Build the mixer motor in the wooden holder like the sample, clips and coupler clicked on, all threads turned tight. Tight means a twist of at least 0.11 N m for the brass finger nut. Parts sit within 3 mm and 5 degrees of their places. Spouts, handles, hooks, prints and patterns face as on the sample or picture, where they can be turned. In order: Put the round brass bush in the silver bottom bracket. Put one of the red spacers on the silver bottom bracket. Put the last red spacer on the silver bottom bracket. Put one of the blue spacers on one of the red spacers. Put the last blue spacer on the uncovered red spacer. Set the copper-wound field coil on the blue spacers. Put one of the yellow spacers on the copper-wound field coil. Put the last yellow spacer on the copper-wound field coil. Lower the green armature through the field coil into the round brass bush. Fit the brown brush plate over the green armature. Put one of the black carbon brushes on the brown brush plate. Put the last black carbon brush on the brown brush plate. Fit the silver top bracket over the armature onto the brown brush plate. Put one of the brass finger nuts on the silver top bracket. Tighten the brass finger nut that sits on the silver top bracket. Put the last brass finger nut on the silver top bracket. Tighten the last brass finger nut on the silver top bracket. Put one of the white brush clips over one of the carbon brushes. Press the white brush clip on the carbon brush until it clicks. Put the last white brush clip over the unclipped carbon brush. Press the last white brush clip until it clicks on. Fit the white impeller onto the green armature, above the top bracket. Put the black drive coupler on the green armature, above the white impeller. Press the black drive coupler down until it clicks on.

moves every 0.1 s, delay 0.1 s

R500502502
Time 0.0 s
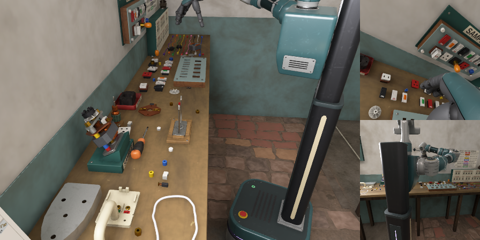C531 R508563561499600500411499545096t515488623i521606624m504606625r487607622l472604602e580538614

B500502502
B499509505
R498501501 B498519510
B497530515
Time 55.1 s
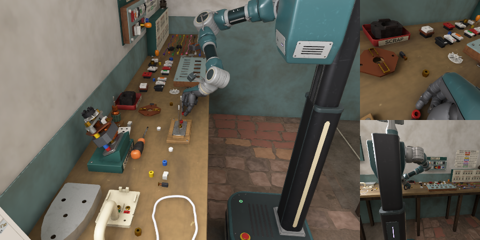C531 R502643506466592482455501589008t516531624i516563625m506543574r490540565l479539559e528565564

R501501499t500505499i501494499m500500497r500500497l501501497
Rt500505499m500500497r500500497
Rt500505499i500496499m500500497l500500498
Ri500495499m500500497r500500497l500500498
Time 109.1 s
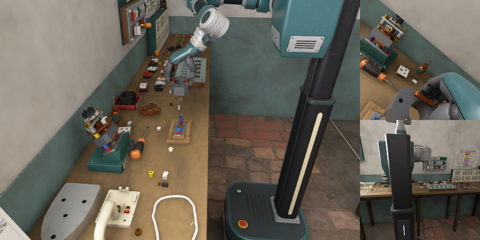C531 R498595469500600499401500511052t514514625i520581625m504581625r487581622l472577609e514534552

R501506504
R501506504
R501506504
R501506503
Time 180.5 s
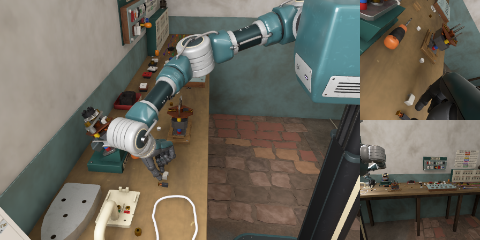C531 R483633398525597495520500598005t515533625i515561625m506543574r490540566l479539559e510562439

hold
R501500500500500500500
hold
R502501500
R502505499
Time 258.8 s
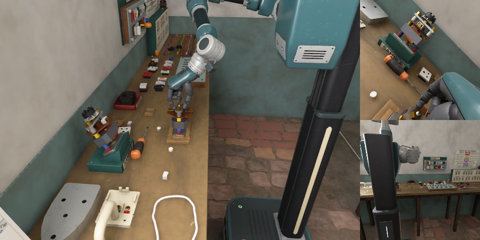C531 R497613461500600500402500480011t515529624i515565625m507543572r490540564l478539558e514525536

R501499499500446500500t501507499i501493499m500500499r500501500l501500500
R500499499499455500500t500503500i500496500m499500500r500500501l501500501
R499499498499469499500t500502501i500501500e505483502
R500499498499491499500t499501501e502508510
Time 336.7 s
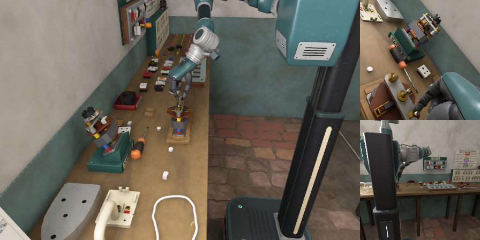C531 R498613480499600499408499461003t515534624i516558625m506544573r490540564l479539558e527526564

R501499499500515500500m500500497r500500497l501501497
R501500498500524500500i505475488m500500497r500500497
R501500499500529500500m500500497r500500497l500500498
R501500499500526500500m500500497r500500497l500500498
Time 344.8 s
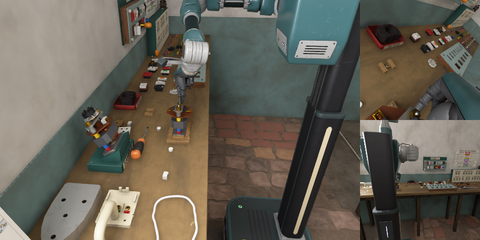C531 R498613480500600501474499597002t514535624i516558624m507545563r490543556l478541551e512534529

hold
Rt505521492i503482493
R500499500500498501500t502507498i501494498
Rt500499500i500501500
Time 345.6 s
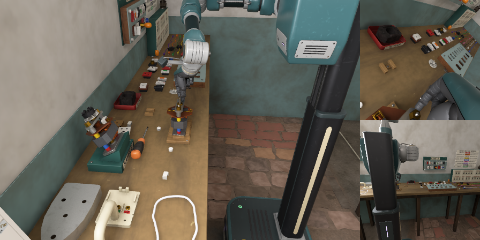C531 R498613481499600500472499596006t514531624i516560625m507545563r490543556l478541551e512534530

Ri499504500m500499505r500499502l501498503
Rt500496500i499504501m500499504r500498506l500498505
R502499499500498500500t500499501m499499509r500498509l501499508
R501500499500483500500t501506499i501496499m499500506l500500505
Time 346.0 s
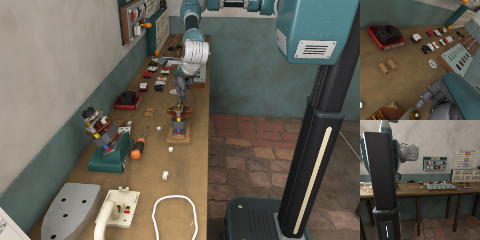C531 R498613481499600500472499596013t515527624i515565625m507544567r490542559l479539554e512534530

R500500499500464500500t500502500i500499500m500500505
R501499499500454500500l500500501
R501499499500452501500t500498501m500500501
R501499499500452501500
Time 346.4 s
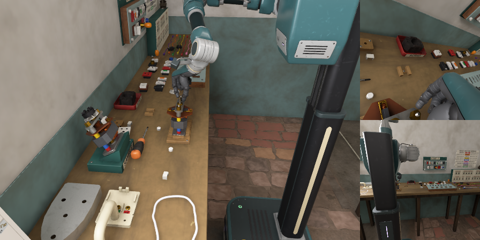C531 R498613480499600500434500575010t515529624i515565625m507543574r490540566l478539559e513529534

R501499499501454500500e512480527
R501499499500468500500
R501499498499485500500
R501499498500495500500
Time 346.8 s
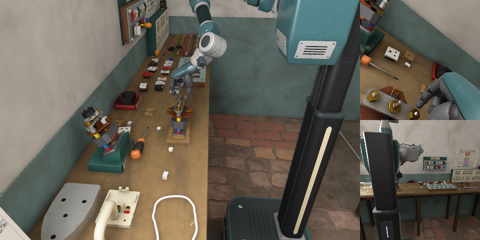C531 R498613481499600500402499522012t515528625i515566626m506543574r490540566l478539560e517521544

hold
hold
R501500499500501500500t500506500i500494500
R501500499500502500500
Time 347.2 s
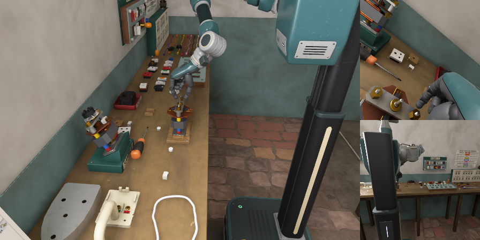C531 R498612480499600500401499517012t515528625i515566626m506543574r490540566l478539560e518521545

R500500499t500506500i501494500
Rt500505500i501493500
Rt501506498i501493498
R501500499t502517494i503484493m500500497r500500498l501500498
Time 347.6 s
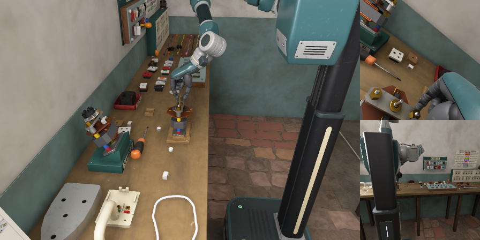C531 R498612480499600500402499519004t515533625i516560626m506543574r490540566l478539560e517521545

Rt503527489i505475488r500500497
Rt503528488i505474487m500500497l501500497
R501499499500501500500t503529487i505473487m500500497r500500497
R501499499500507500500t503528488m500500497r500500497l501500497
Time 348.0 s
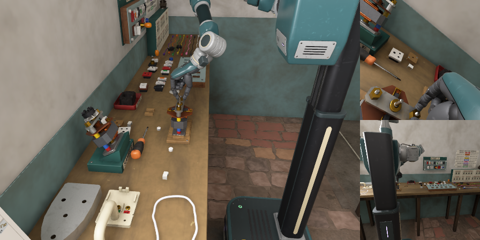C531 R498613480499600500402499519002t515534624i516558625m506543571r490540563l479539557e517521545

R501499499500513500500m500500497r500500497
R501499499500517500500m500500497r500500497l500500498
R501499499500518500500m500500497r500501497l500500498
R501499499500519500500
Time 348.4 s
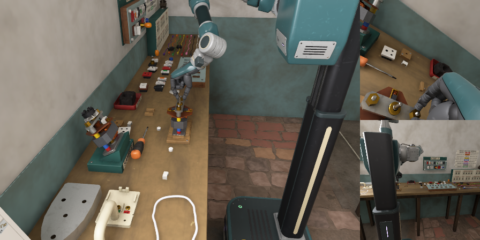C531 R498613480499600500406499535001t513535624i517558625m506544567r490540560l479539554e516523542

R501499500500519500500t507528488m500500497r500501498l500501498
R501499500500519500500
R501499499501518500500
R501499499501518500500t508528488m500501499r499501499l500501499
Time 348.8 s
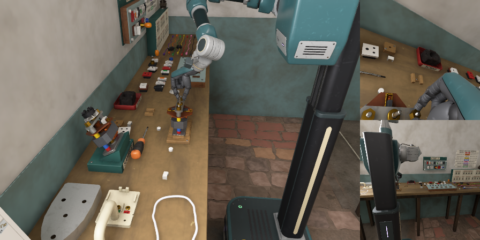C531 R498613480499600499420500560001t512535624i517558625m506544564r491541557l479540552e514526537

R501499499500519500500
R501499500500519500500
R501499500500518500500t509528488r500502499l500501500
R501499499500518500500
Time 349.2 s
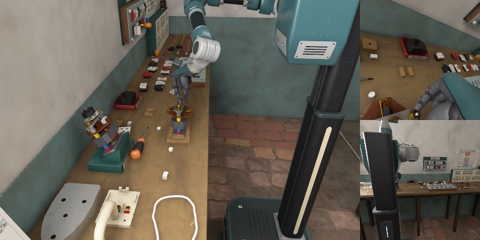C531 R498613480499600500439500579002t513534624i517557625m506545563r490542556l478541551e513530533

R501499499500519500500
R501499499500519500500
R501500499500517500500
R501499499500511500500
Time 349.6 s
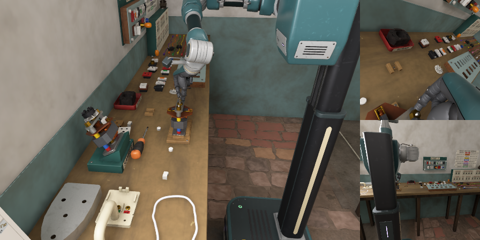C531 R498613480499600500463500593002t513534624i517558625m506545563r490543556l478542551e512533531

Rt510528488i504474488
hold
hold
hold
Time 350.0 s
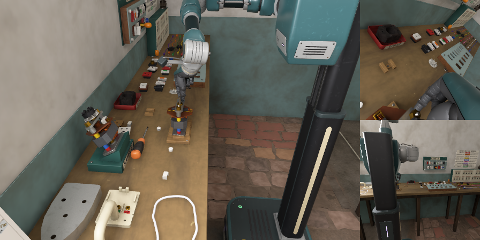C531 R498613480499600500473500596002t514534624i516558625m506545563r490543556l478542551e512535530

hold
R500499500
hold
hold
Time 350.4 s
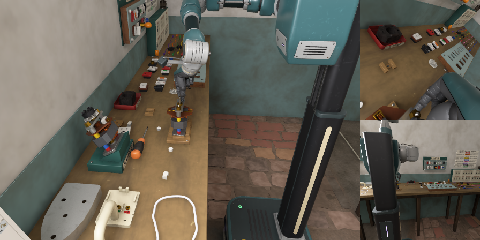C531 R498613480499600500472500596002t514534624i516558625m506545563r490543556l478542551e512534530

R501499499501499500500t507522492i503481492
R501499499501497500500t503508498i501493498
Rt500499500i500501500
Rt500499500i500501500
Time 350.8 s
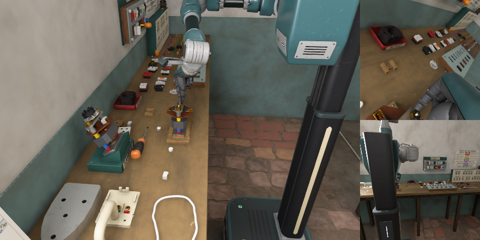C531 R498613480499600501470499595004t514533625i516558626m506545563r490543556l478542551e512534530

Rt500499500i500502500
Rt501498500i500502500
Rt501495499i500505499m500500502r500499501l500499501
Rt501495500i499506500m500499505r500500503l500500503
R501500499500497500500t501500500i500502500m500499504r500499504l500499504
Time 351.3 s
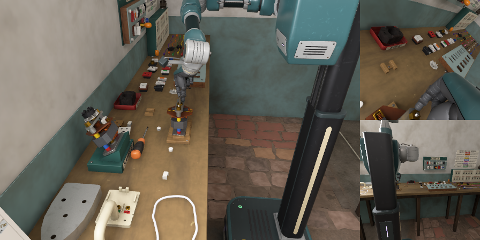C531 R498613481499600501470499595009t514530625i516562625m506545564r490543556l478542551e512534530

R501500499500480500500t501500500i499501500m500498505r500496505l501497504
R500499500500461501500m500498504r500498506l501498504
R501499500500450501500m500499504r500500504l501499504e506475520
R502499499500448500500r500501503
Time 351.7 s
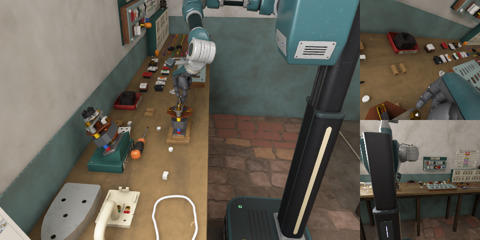C531 R498613480499600500443499582011t515528624i515565625m507542570r490540562l478539556e512531533

R501499499500447500500m500501502r500500502
R501500499500449500500
R501500499500465500500m500501502
R501499499500483500500
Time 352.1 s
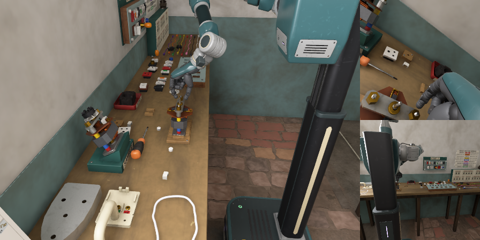C531 R498612480499600500402499519011t515528624i515565625m507542572r490541565l479539559e517521545

hold
hold
hold
R501500499
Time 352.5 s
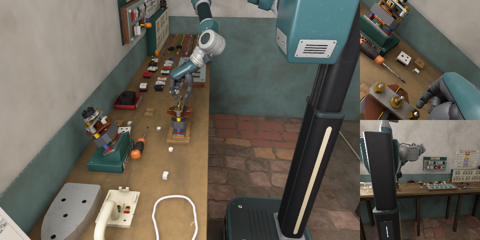C531 R498612480499600500400499503012t515528624i515565625m507543574r490540566l479539559e519519548

hold
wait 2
R501501498
hold
R501500499
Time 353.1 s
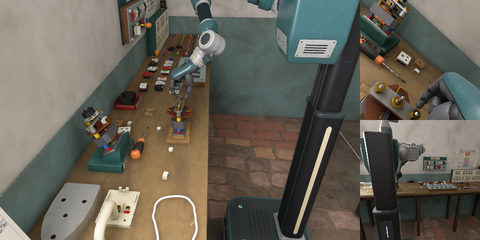C531 R498613480499600499400499504012t515528624i515565625m507543574r490540566l479539559e519519548

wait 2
R501499499500499500500t500505500i501496500
R501499499500498500500
R501500499500498500500i501496500
Rt500504500i500496500
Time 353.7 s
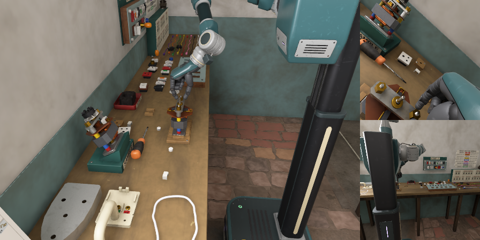C531 R498612480499600499400499502006t515532624i516562625m507543574r490540566l479539559e519519549

Rt500504500i500496500
Rt499500500i500499500
Rt501510497i502490497m500500499r500500499
Rt502520492i503480492m500500497r500500497l500500498
R501500499500501500500t503527488i504474487l501500497
R501499499500508500500i505475488m500500497r500500497
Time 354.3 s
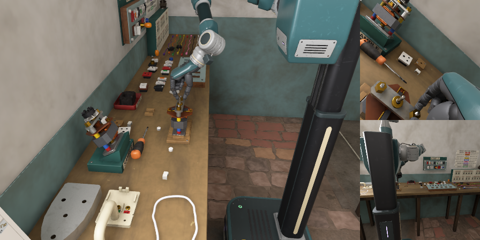C531 R498613480499600499400499502002t515534624i516559625m507543572r490541564l479539559e519519549

R500499499500515500500t503527489i505474488m500500497r500500497l501501497
R500499498500518500500m500500497
R501499499500519500500m500500497r500500497l500500498
R501499500501519500500t506528488m500500497l500500498
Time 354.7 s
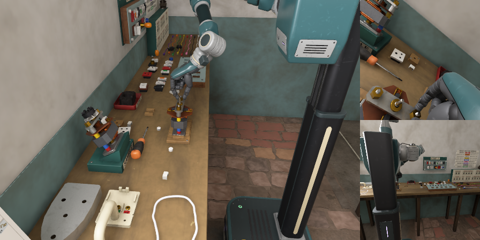C531 R498613480499600499402499520001t513534624i516558625m507543569r490540561l479540555e517522545

R501499500501518500500m500500497r500501497l500500498
R501499500500518500500
R501499500500518500500t510527488m500501498l500501498
R502499500501514500500m500501498r499501498
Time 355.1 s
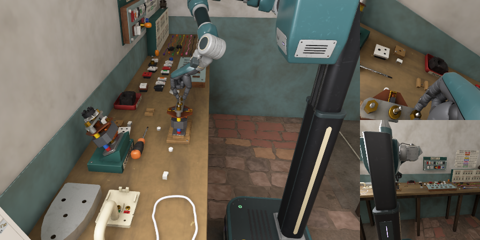C531 R498613480499600499411500546001t511535624i516558625m507543565r490541558l479540553e515525540

R502499500501509500500
R502499500500507500500
R501499500500506500500
R501499500500506500500
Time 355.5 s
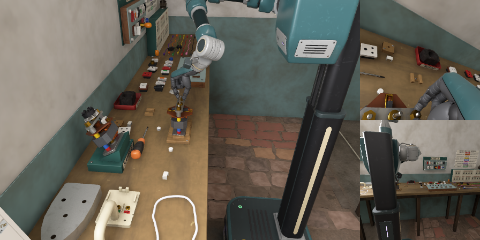C531 R498613480499600500420499560002t511534624i516558625m507544563r490542556l478541551e514527537

R502499500500507500500
R502499500500511500500t511528488i505476489m500501499r500501500l500501500
R502499500500516500500
R501499500500519500500
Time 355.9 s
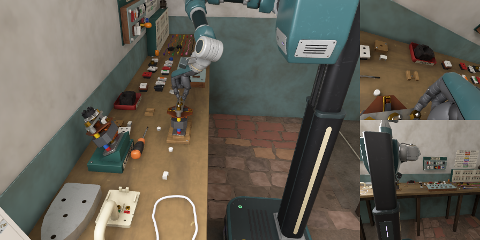C531 R498613480499600500427500569002t511534624i516558625m507545563r490542556l478541551e513528536

R501500500501518500500
R502499500501514500500
R502499500500509500500
R501500500500507500500t512528488
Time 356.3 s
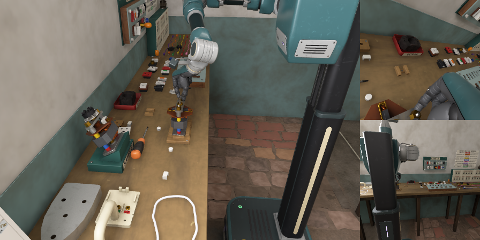C531 R498613480499600500446499584003t511534624i516557625m507545562r490543556l478542551e512532532

R501499500500506500500
R501499499500506500500
R501500500500507500500e500499497
R501500499500499500500t514529488i505477490e500500501
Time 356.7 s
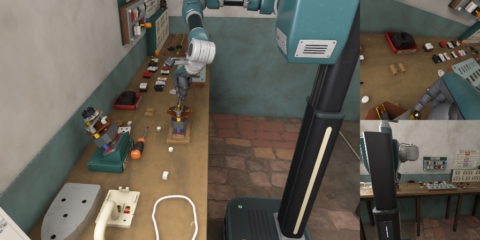C531 R498613480499600500454499589003t511534624i516557625m507545562r490543556l478542551e512533531

R501499499
hold
hold
hold
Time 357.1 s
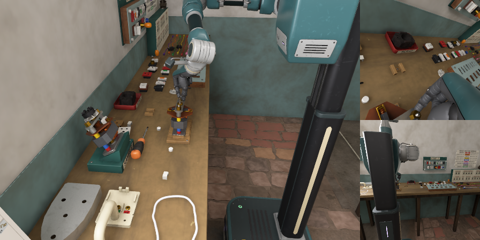C531 R498613480499600500453499588003t511534624i516557625m507545562r490543556l478542551e512533531

R501499500500499500500t512524491i503481492
R502499500499497500500t505509498i501493498
Rt500499500i500501500
Ri500501500
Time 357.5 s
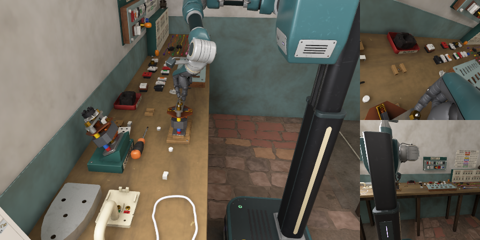C531 R498613480499600499451500587004t511533624i516558625m507545562r490543556l478542551e512532532

Rt500499500i500502500
Rt500499500i499502500
Rt500495500i499505500m500500501r500500501l500500501
Rt502495500i499506500m500499505r500499502l501498503
R500499499t503497500m499498507r500498506l500499503
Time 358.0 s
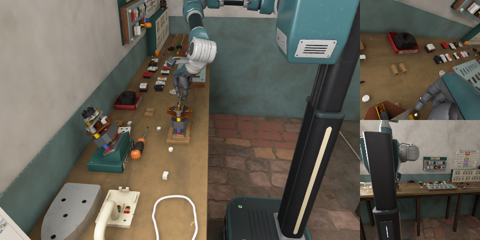C531 R498613481499600499451500587009t511530624i515562625m507545563r490543556l478542551e512532533

R500493499t503499500i500502500m499499508r500499504l501498505
R497488499500502501500l500499503
R486492500499507502500m500500504r500500502
R473501500498512504500t501498500i500502500l500500502
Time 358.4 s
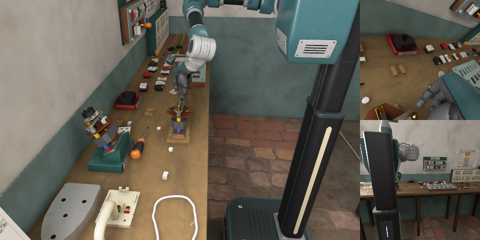C531 R497610481498600499452500588013t514527624i515567625m506544571r490541561l478539556e512531533

R465509500498515505500t501497500i500503500m500500502r500500502
R463514499498516506500t500497500r500500502
R463516500498516507500r500500502l501500502
R464517500498515507500r500500502
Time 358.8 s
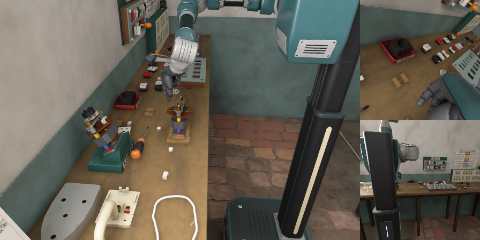C531 R483613481492600497471500596017t515524624i515569625m506544574r490541564l478539558e512534530

R463516500499516507500
R463517499499516506500r500499501
R463518499500516506500
R464518499500515507500e500526472
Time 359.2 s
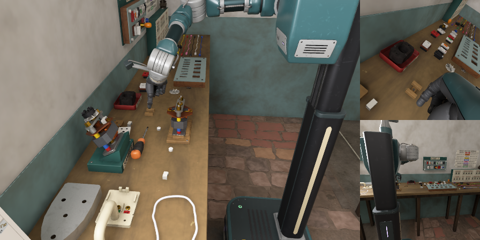C531 R466620482482598499495500600018t515524624i515569625m506544574r490541566l479539560e511541523

R468519499500513507500e503532474
R474520500500510505500e506534476
R485518500e506526481
R495514500e504517490
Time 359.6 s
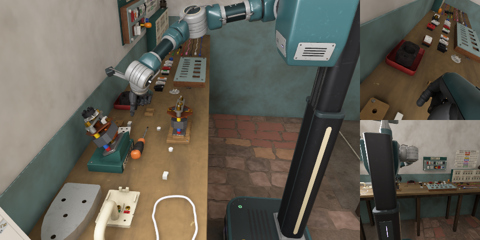C531 R452629482475597503514501599018t515524624i515569625m506544574r490540566l479539560e512554511

R499507500500500501500
hold
hold
hold
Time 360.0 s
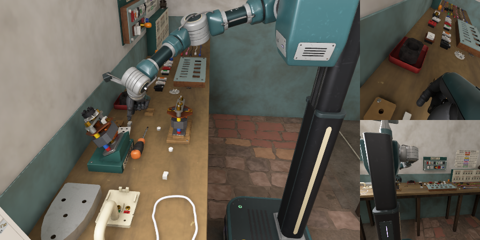C531 R450633482474596503516501599018t515524624i515569625m506544574r490540566l479539560e513558509

R500506499e502508494
R498512499e505516491
R497516499e507520488
R497515500t500503500i500498500e506518487
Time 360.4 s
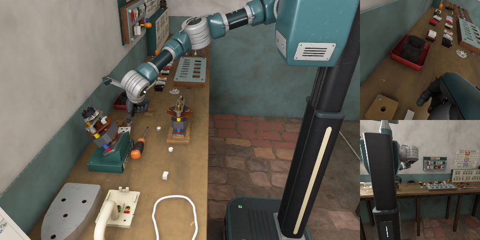C531 R449637482474596503516501599018t515524624i515569625m506544574r490540566l479539560e514561507

R498513500t500504499i500496499e506514488
R499510500t500502500i500498500e504511489
R500506501t500502500i500497500
Rt501506499i501494499m500500498r500500498l500500498
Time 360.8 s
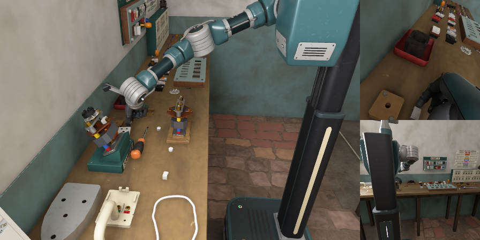C531 R448642482474596504516500599014t515527624i515567625m506544574r490540566l479539560e517567503

R501499500t500499500i500501500m500500501r500501500l500499500
Rt500500501i500499500m500500501r500500501
Rt500501500r500500501l500500501
Rt500506499i500493499m500500498r500500498l500501498
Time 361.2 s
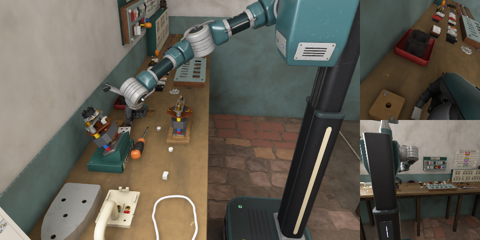C531 R447642482474596504516501599012t515528624i516565625m506543574r490540566l479538560e517568503

Rt500502500i499499500m499500500r500501500l500501500
Rm500500501r500500501
Rt500504499i500497499m501500500r500499500l501500500
Rt500508498i501492498m500500497r500500497l501500497
